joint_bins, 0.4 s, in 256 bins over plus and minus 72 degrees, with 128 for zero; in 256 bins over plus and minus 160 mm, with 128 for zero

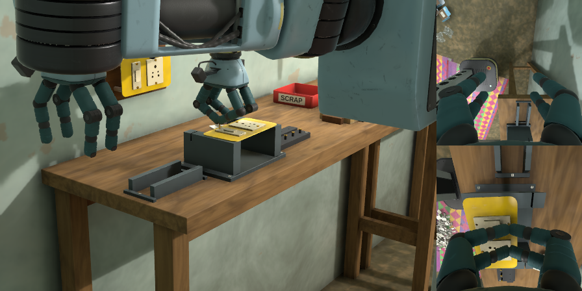R joints 96 34 -108 106 -89 74 -110, 439 -84 78, 0 0 -100, 100 0 0, 0, tips 19 -6 109, 19 6 110, -19 5 108, -19 -5 108. L joints 104 80 -99 125 -86 93 45, 380 329 164, 0 0 -100, 100 0 0, 75, tips 19 46 131, 19 -45 131, -19 -45 131, -19 45 131. Torso joints 672. Base. Camera -311 898 434, 59 -75 -31, -79 -62 0

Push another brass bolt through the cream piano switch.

127 128 128 128 127 127 128 0 128 128 128 128 128 128 128 128 128 128 128 128 128 128 128 128 128 128 128 171 128 128 128 128 128 128 128 128 128 128 128 128 128 128 128 128
